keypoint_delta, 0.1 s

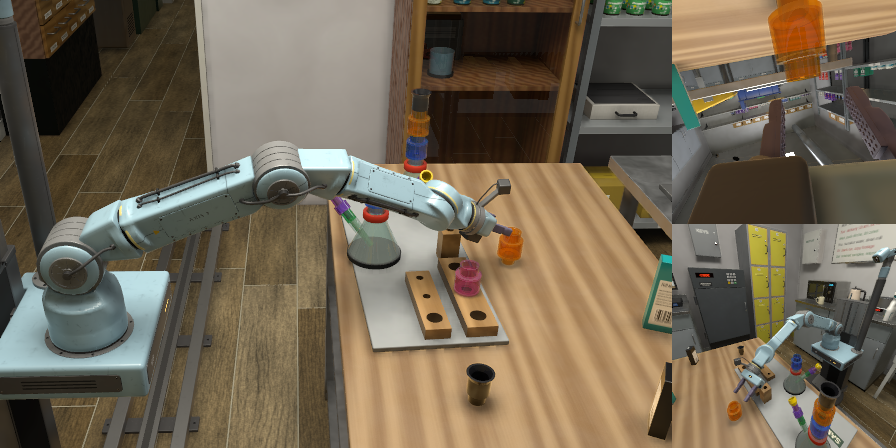R 368 765 1315, 82 47 33, -37 0 93, 54. Base. Camera 869, 1 50 87, 100 -2 0

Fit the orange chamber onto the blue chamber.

R514511504 B500500500
